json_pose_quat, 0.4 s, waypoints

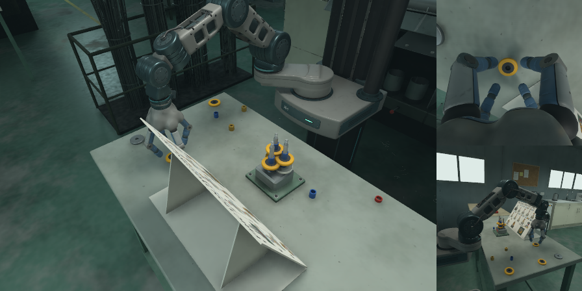R 629 -80 904, -1 1 -100, 1 100 1, 68, tips 0 -43 157, 43 0 158, 0 44 158, -43 0 157. Base. Camera 894 598 1503, -41 -64 -65, -80 59 -6
{"arm": {"position": [0.629, -0.080, 0.904], "rotation": [0.005, -0.006, -1.000, -0.003], "gripper": 0.068, "thumb": [0.000, -0.043, 0.157], "index": [0.043, 0.000, 0.158], "middle": [0.000, 0.044, 0.158], "ring": [-0.043, 0.000, 0.157]}, "base": [0.000, 0.000, 0.000]}

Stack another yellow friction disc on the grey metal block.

{"arm": {"position": [0.630, -0.080, 0.882], "rotation": [0.000, -0.007, -1.000, -0.002], "index": [0.043, 0.000, 0.157]}}
